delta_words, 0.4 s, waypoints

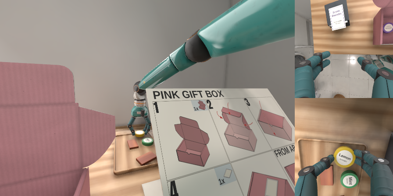R -43 234 535, -4 100 8, 91 0 42, 47, tips 0 -32 145, 12 32 146, -12 32 147. L -441 45 -74, -23 96 16, 96 20 22, 68, tips 0 43 145, 12 -42 147, -12 -43 147. Base. Head -43 5. Camera 266, 0 10 100, 100 0 0

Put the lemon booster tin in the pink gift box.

R right 5 up 68 near 28 tipaway 8 ccw 2 tipleft 4 close 14t500509498i500493499m500492499 L right 0 ccw 1 open 1t500500500i500500500m500500500 B500500500
